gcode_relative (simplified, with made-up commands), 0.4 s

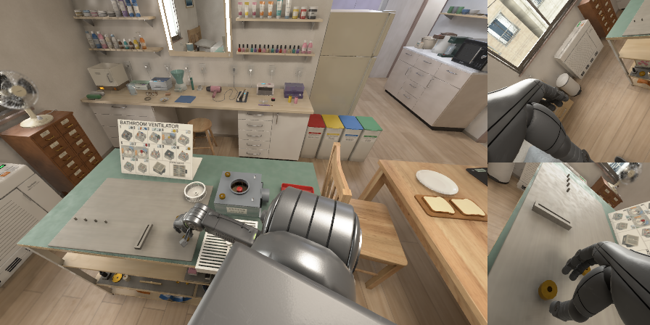R 463 -285 56, 0 0 -100, 100 -4 0, 38, tips 13 14 104, 20 64 105, 5 65 105, -8 34 55, -18 33 50. L 384 416 420, 0 0 -100, -100 0 0, 81, tips 13 10 103, 18 -89 104, 3 -90 105, -11 -90 102, -24 -88 86. Base. Head -62 42. Camera 91 -73 758, 34 -66 -67, -89 -46 0

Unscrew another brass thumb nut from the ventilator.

T1 G91 G1 X-10.4 Y-39.8 Z30.3 A0.1 B0.0 C-14.8 S38.1
